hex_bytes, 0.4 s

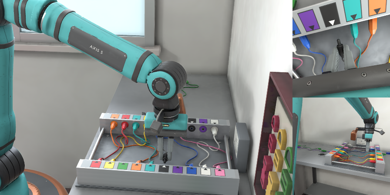R 56 595 927, 0 100 1, -99 0 11, 12. Camera 651, 0 41 91, 100 0 0

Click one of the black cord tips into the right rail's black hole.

84A7FC810800800800FF3
